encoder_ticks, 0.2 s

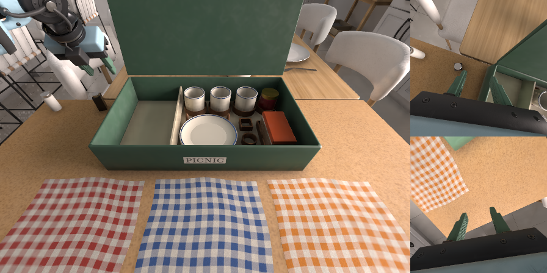R joints 141 73 -78 102 -80 113 -43, 466 -441 186, 1 1 -100, 96 -27 1, 50. L joints 146 41 -102 79 -95 73 46, 708 294 154, 46 5 -89, 11 -99 1, 52. Torso joints 243. Base. Head 0 48. Camera 242 0 390, 67 0 -74, 0 -100 0
3648,2882,1163,3212,1136,3335,1559,50,3713,2510,882,2946,968,2880,2574,52,243,0,0,2048,2047,2595

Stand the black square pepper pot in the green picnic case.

3648,2882,1162,3212,1136,3335,1559,50,3695,2522,868,2912,937,2880,2625,50,243,0,0,2048,2048,2595
